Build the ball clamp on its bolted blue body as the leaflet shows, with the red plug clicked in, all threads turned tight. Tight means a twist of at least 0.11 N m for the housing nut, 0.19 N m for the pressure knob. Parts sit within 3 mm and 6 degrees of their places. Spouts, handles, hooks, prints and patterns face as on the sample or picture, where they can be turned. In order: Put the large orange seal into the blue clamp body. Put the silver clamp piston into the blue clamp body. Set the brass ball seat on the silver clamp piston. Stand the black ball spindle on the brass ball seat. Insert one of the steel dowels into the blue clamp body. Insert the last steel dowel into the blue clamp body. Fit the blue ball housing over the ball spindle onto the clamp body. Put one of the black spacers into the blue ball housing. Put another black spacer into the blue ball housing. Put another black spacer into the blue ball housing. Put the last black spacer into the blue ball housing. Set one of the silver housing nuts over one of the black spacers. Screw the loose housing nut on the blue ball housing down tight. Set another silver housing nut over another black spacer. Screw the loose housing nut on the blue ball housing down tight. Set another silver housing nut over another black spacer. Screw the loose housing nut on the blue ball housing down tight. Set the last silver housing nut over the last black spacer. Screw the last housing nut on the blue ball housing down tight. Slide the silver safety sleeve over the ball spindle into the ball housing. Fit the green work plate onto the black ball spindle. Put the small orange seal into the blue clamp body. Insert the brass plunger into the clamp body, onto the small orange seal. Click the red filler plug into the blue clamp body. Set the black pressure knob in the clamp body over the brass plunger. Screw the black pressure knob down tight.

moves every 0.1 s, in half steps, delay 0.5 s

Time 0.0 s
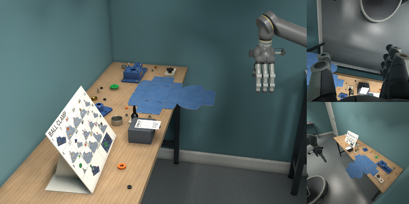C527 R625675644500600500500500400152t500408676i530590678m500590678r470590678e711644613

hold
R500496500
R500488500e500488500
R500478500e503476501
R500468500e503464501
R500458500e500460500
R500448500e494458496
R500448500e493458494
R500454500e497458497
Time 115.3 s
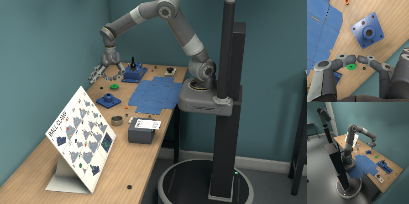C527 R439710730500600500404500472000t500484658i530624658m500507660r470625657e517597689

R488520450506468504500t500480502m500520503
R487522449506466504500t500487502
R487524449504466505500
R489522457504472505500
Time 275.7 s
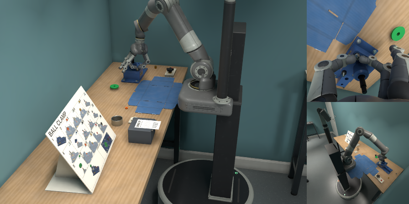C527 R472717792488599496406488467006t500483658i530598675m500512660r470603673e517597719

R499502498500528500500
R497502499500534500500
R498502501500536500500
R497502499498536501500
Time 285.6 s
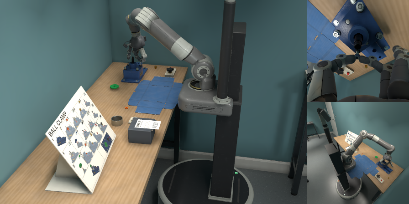C527 R477711813512599508446500584007t500482658i530605671m500512660r470610669e491618714

Re537464523
Re540466524
Re538470524
Re538472524
Re538474524
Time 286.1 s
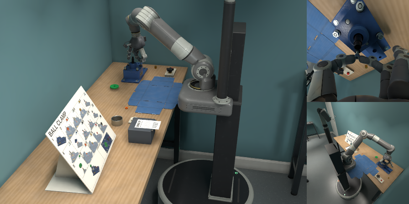C527 R477712813512599507446500584007t500482658i530605671m500512660r470610669e492617715

Re536478525
Re536480525
Re534482526
Re533486524
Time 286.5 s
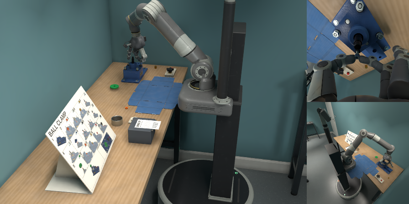C527 R477711813512599508446500584007t500482658i530605671m500512660r470610669e500610720

Re531488525
Re531488525
Re529490524
Re529492524
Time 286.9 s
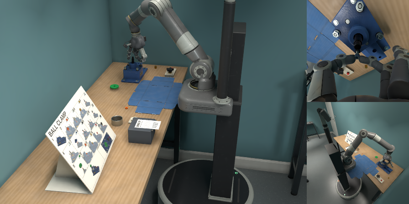C527 R477711813512599508446500584007t500482658i530605671m500512660r470610669e508605725

Re529492524
Re527494525
Re527496525
hold
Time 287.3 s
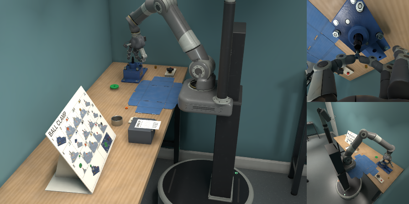C527 R477711813512599508446500584007t500482658i530605671m500512660r470610669e515602731

Re509500509
hold
hold
hold
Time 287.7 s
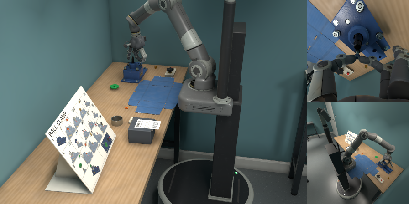C527 R477711813512599508446500584007t500482658i530605671m500512660r470610669e521600736

R497506497
R495510498
R497510499
R501508502
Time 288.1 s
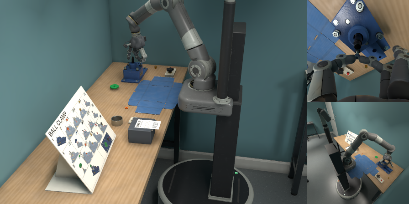C527 R477711813512599508446500584007t500482658i530605671m500512660r470610669e524600738

R505506502
R505506502
R501504502m500496499r500504497
R498504501
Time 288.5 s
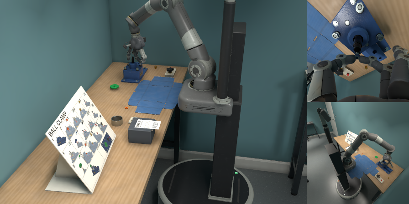C527 R476713812512599508446500584007t500482658i530605671m500512660r470610669e524600738

R497502499
R499502498t500503499m500496498
hold
hold
